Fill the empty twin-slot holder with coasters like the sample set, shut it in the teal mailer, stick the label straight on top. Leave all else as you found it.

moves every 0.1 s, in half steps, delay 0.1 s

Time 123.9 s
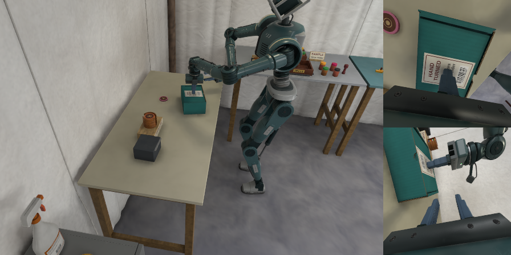C539 R526720664409500459500400500040e577677749 L508735629500600500599500512000e554669571

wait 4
R498502500
R498504500
hold
R498502500
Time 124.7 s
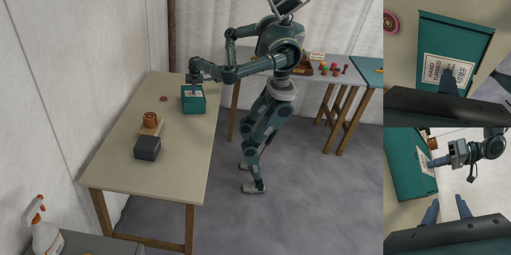C539 R526720664409500459500400500040e577678749 L508735629500600500599500512000e554669571

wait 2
L500500500
L506486500
L530478504502500500500e503486478
L553480507
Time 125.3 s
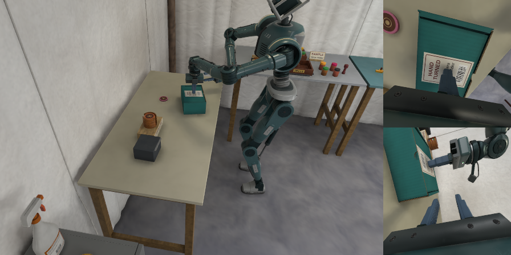C539 R526721664409501459500400500040e577678749 L511732629500600500599500512000e554667569

L546500505
L528520504
L510528501
L504526500
